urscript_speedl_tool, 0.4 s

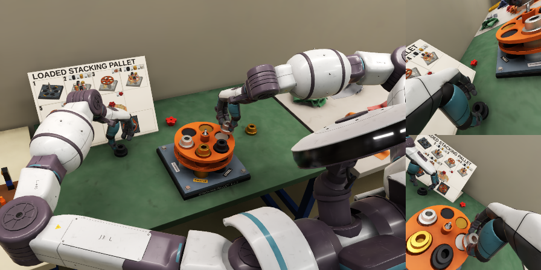R 142 739 989, 1 100 0, -45 0 89, 25, tips 22 34 153, 34 79 154, 8 81 155. L -235 859 1003, 1 100 1, -48 1 -88, 47, tips 21 -24 153, 34 -91 154, 9 -91 155. Base. Camera 921, 5 63 78, 100 -8 0

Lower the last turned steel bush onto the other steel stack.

speedl(in_tool([0.031, 0.012, 0.028, 0.00, -0.01, -0.02]), a=5) # right
rq_move(233) # right
set_thumb([0.000, 0.000, 0.000]) # right
set_index([0.000, 0.000, 0.000]) # right
set_middle([0.000, 0.000, 0.000]) # right
speedl(in_tool([0.000, 0.000, 0.000, 0.00, 0.00, 0.00]), a=5) # left
rq_move(155) # left
set_thumb([0.000, 0.000, 0.000]) # left
set_index([0.000, 0.000, 0.000]) # left
set_middle([0.000, 0.000, 0.000]) # left
set_base([0.000, 0.000, 0.000])
